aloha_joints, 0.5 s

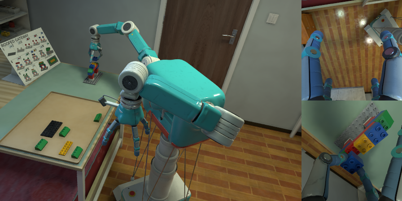R joints 24 113 -64 57 134 -72 -14, 212 -809 912, -1 -1 -100, 80 -59 0, 25, tips 0 -18 122, 98 0 107, 0 20 122, -98 0 107. L joints 122 72 -86 84 -60 108 -49, 451 314 1179, 0 0 -100, 1 -100 0, 126, tips 0 73 123, 73 0 123, 0 -73 123, -73 0 123. Torso joints 378. Base. Camera 709 817 1702, -45 -70 -55, -88 46 14
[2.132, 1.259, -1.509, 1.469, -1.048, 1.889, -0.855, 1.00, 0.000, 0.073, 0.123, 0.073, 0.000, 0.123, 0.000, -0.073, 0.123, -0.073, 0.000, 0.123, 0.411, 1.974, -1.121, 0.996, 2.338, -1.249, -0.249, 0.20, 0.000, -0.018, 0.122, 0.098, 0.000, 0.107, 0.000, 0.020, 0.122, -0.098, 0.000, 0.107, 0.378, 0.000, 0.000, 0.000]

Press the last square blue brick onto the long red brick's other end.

[2.132, 1.258, -1.509, 1.469, -1.048, 1.889, -0.855, 1.00, 0.000, 0.073, 0.123, 0.073, 0.000, 0.123, 0.000, -0.073, 0.123, -0.073, 0.000, 0.123, 0.391, 1.949, -1.147, 1.006, 2.373, -1.198, -0.246, 0.08, 0.000, 0.004, 0.108, 0.098, 0.000, 0.107, 0.000, -0.011, 0.102, -0.098, 0.000, 0.107, 0.377, 0.000, 0.000, 0.000]
